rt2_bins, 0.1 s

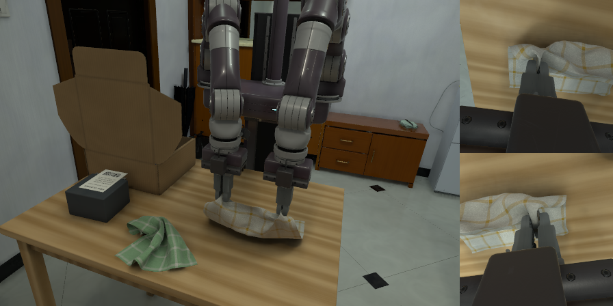R 504 25 114, -2 -1 -100, 0 -100 1, 10. L 505 172 116, 0 0 -100, -1 -100 0, 2. Base. Camera 1106 253 510, -86 -31 -41, -35 93 4

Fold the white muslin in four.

0 128 128 128 128 128 128 239 129 128 128 128 128 128 240 128 128 128
